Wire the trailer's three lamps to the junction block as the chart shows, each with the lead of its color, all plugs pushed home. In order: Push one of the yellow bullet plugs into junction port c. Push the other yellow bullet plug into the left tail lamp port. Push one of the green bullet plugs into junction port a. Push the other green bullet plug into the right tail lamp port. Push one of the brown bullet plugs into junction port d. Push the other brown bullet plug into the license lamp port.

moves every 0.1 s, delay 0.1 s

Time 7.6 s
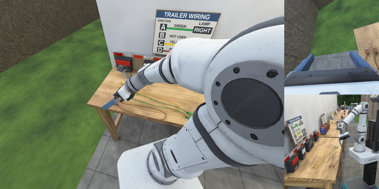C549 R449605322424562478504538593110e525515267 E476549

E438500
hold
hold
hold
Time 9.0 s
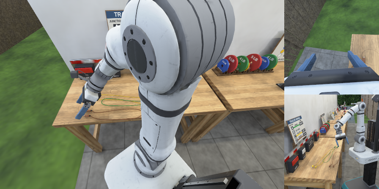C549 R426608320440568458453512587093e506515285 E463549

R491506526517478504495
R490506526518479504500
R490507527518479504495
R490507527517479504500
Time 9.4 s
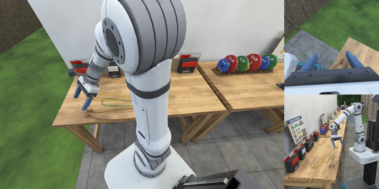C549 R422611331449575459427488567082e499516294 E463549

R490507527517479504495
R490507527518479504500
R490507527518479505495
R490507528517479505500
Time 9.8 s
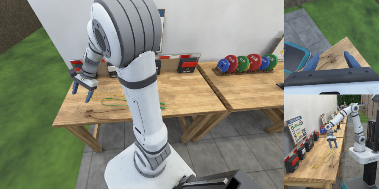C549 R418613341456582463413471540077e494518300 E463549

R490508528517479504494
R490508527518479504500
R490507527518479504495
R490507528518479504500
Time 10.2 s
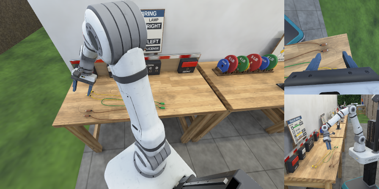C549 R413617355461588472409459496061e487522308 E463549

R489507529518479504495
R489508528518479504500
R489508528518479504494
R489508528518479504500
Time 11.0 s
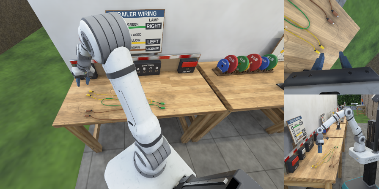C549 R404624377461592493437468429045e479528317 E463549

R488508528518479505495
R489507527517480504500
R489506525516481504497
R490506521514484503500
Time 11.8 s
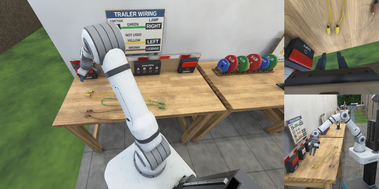C549 R395629396451587507484500401032e474534327 E463549

hold
hold
R502508500
R505518501
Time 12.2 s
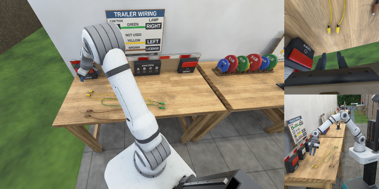C549 R396630396450587508485500401032e474534327 E463549

R507527502
R508530502
R508528501
R507522501
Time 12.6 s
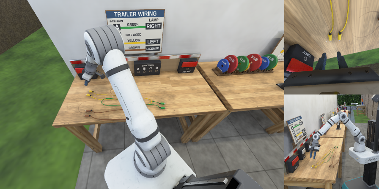C549 R399641397451587507485500401032e473537330 E463549

R504512500
hold
hold
hold
hold
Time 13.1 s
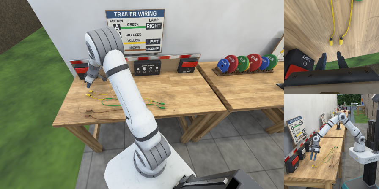C549 R400646397450587507484500401032e473539332 E463549

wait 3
R498507500
R496516500
R494524501
R494527501
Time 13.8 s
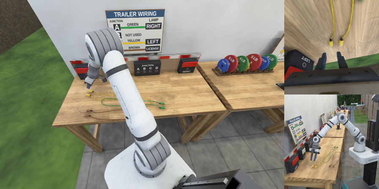C549 R399649397451587507484500401032e471540333 E463549

R495525501
R497521500
R499518500
R500515499
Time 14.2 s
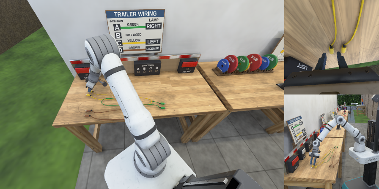C549 R397659397451587507484500401032e467546338 E463549

R500509500
R500503500
hold
R500499500500500500468
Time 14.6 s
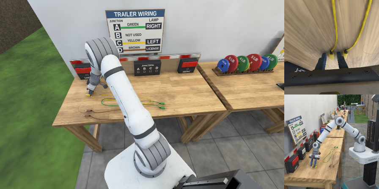C549 R397664397450587507484500401032e466548339 E463549

R500499500
hold
hold
hold
hold
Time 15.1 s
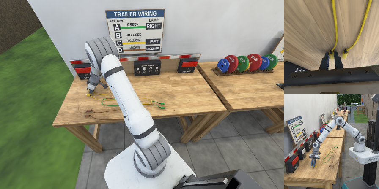C549 R397663397450587507485500401014e466548339 E463549

hold
hold
R501490500
R503479500500502500500
R511467502500508500500
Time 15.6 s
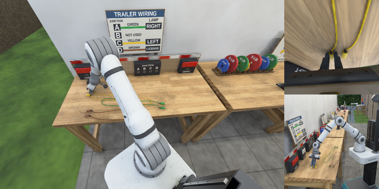C549 R397662397450587507484500401013e467547338 E463549

R521462505500513500500
R537467509500516500500
R551478512500516500500
R559487513500516500500
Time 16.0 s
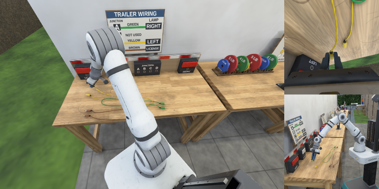C549 R409647400453586517465500406013e478535331 E463549

R561491512500517499500
R561493512500517499500
R561494513500517499500
R561496513500517499500
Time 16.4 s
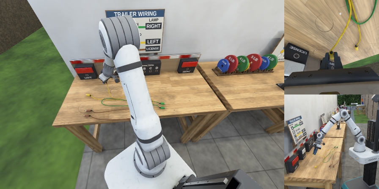C549 R431643405458586527446500416013e487530327 E463549

R561497513500517500500
R561498514500517500500
R562500514499517499500
R562501514499517499500
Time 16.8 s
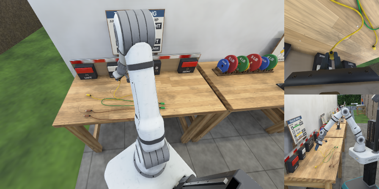C549 R460641412467586538425499434013e499526325 E463549

R562502515500517499500
R562504515500517499500
R561506515500518500500
R561507515500517500500
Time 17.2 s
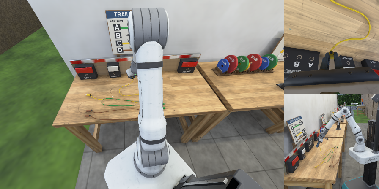C549 R487643418477587544411500455013e507526326 E463549

R561508516500517499500
R559509518500517499500
R555511520500516499500
R543513524500513499500
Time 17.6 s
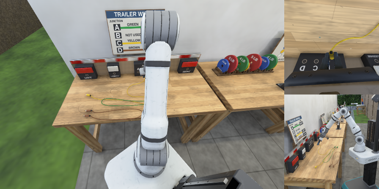C549 R509645424488587548403499476013e513529330 E463549

R528515527500509500500
R513515527
R504513523
R500507513501500499500
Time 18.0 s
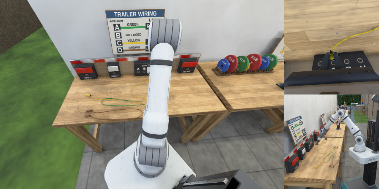C549 R522652436494587548401499489013e518537342 E463549

hold
hold
hold
R497499506
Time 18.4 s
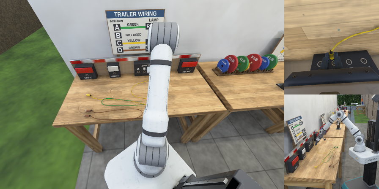C549 R522653438495587549401500489013e518538343 E463549

R495498511
R495499513
R496499512500501501500
R497498511
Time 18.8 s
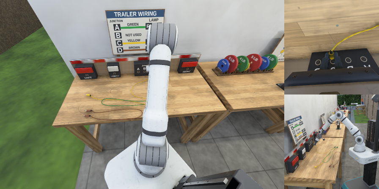C549 R521653443495587549401500490013e517540345 E463549

R498499510
R499500510
R499500509
R499499510
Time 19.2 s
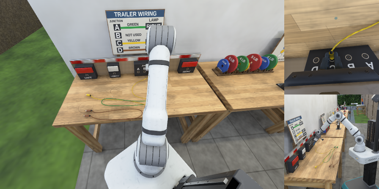C549 R520653447495587549400500490013e517542348 E463549

R498499511
R498500511
hold
hold
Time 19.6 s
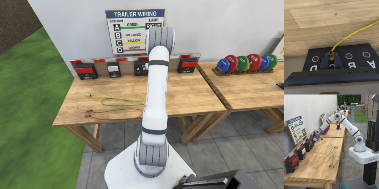C549 R520653449495588548400499490013e517543349 E463549

R499499502
R500499499
R500499498
hold
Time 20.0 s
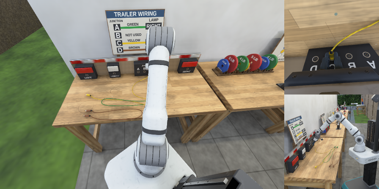C549 R520653448495587549400500490013e517542348 E463549

hold
R500499499499499500519
R499499500
R499499500500500500500
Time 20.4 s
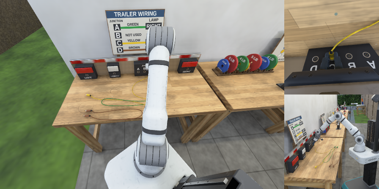C549 R520653448495587548401500490014e517542348 E463549

hold
hold
hold
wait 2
R500493492
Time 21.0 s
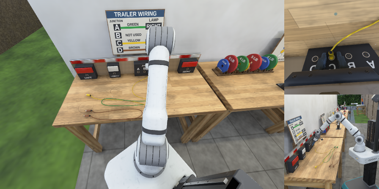C549 R519653448495587549401500490032e517542348 E463549

R498485484500499500500
R487480474500496500500
R473481469500491500500
R458488469500487500500
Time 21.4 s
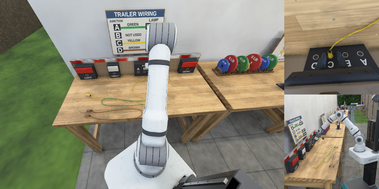C549 R516647440493587549401500486032e514534339 E463549

R448495471500484500500
R442499473500482501500
R441499474500481501500
R441499473500480501500
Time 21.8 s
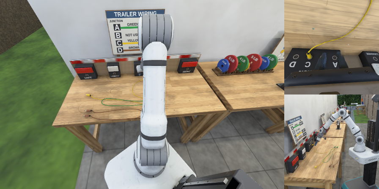C549 R494644428481587546407499463032e507530332 E463549

R441499474500479501500
R441501474500479501500
R441502474500479500500
R440502475501480500500
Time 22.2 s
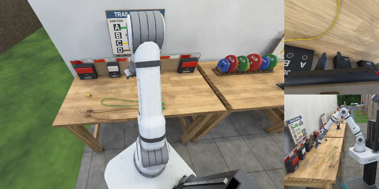C549 R472644418469586540420499440032e502528329 E463549

R440502476501481501500
R441504476500482501500
R441504477500483501500
R440505477500483501500
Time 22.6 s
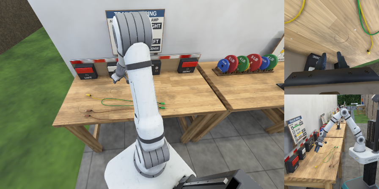C549 R447646407459586530440500420032e493529328 E463549

R441505477500484501500
R441505478500485501500
R442506478500485501500
R443506479500486501500
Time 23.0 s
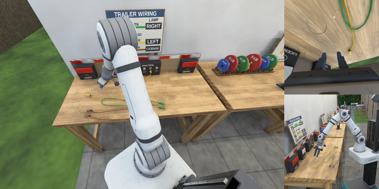C549 R418648396452586519463500407032e480533328 E463549

R448506480500487501500
R457504484500489501500
R469503489500491500500
R484502494500495500500
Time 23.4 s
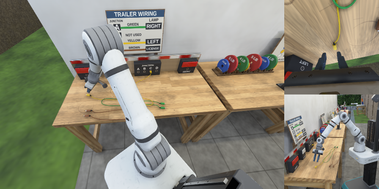C549 R400650389449585511479500402032e472537329 E463549

R495500498
R500499500
hold
hold
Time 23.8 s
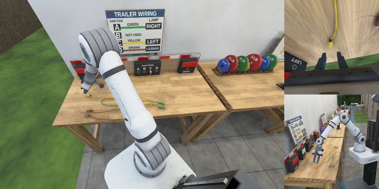C549 R395651387449585508483500401032e470538329 E463549

hold
hold
R501500500
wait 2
R500500500
hold
R500504500
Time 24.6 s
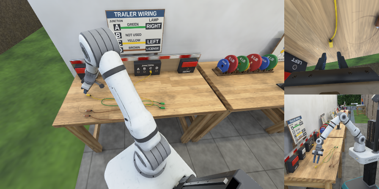C549 R396651387449585508483500401032e470538329 E463549

R500512500
R500519501
R499521501
R500520500
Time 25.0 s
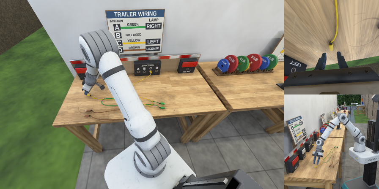C549 R395655387449585508483500401032e468540331 E463549

R500518499
R501514500
hold
hold
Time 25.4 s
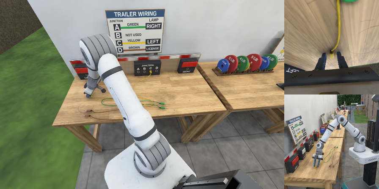C549 R395664387449585508483500401032e466544334 E463549

hold
R500500500500499500468
hold
hold
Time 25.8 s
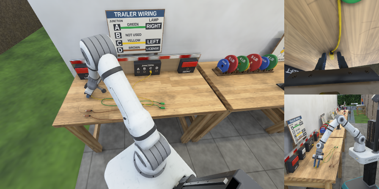C549 R395664387448585508484500401032e466545334 E463549

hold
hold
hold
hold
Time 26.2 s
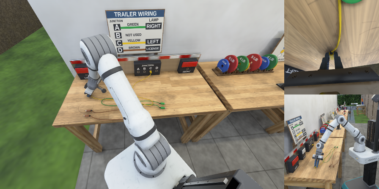C549 R395664388448585508484500401013e466545334 E463549

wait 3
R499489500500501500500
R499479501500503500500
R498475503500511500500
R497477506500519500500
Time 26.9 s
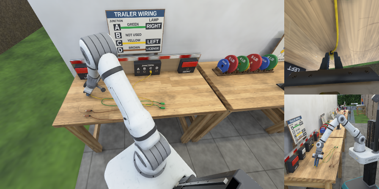C549 R395659388449585509482500402014e467542332 E463549

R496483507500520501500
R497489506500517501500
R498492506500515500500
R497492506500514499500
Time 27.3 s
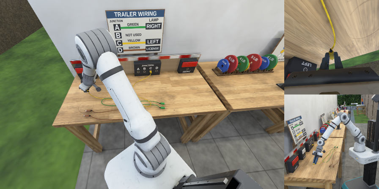C549 R394652390452585522457499410014e467538327 E463549

R496493507500514500500
R496494508500515500500
R495495508500515500500
R494495509500515500500
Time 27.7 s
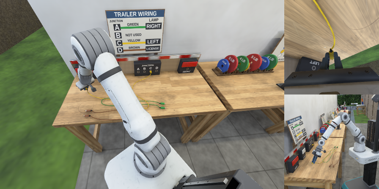C549 R393649393459585532439500421013e466538325 E463549

R494497510500515500500
R492497512500514500500
R492498512500514500500
R492498514500516501500
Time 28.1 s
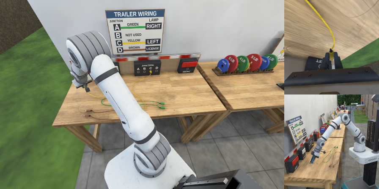C549 R389648399468586540422500437013e461541325 E463549

R490499517500521501500
R488500521500526500500
R489502523500528500500
R490504523500527500500
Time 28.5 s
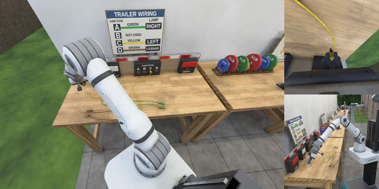C549 R385648406483586549406500466013e454548328 E463549

R491506525500519500500
R491509528500510500500
R493511528501504501500
R496511524
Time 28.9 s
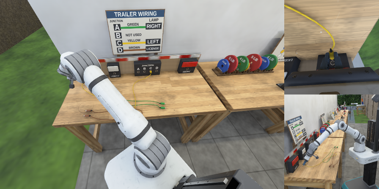C549 R381650416495586551401501489013e448558332 E463549

R498507514
R499502505500500500500
R500499500
hold
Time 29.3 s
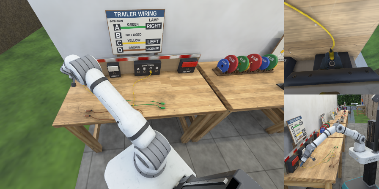C549 R380653423495585552401500490013e446564336 E463549

hold
R500500501496500500500
R500500502492500499500
R501500503488500498500
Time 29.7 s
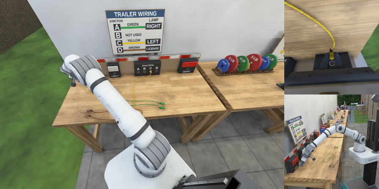C549 R380653423495587548401500490013e446566338 E463549

R501500503486500499500
R500500502487500499500
R500500502490500499500
hold
